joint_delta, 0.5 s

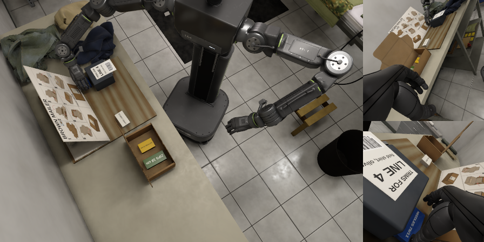R joints 29 68 -49 56 125 -63 -97, 430 -507 874, 0 1 -100, 51 86 0, 81, tips 12 -8 104, 18 87 105, 3 87 105, -10 87 102, -24 86 87. L joints 20 101 -42 128 113 -36 -47, 351 299 1037, 0 0 -100, -47 88 0, 30, tips 13 -18 104, 18 -61 106, 3 -61 105, -10 -61 102, -23 -63 92. Torso joints 828. Base. Camera 840 242 2189, -32 -14 -94, -47 88 3

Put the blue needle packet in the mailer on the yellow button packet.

R500455502438489499465495t500506502i500497501m500497500r500498500l500499501 L500500500500500500500499t500500500i500501500m500500500r500500500l500500500 B500500500
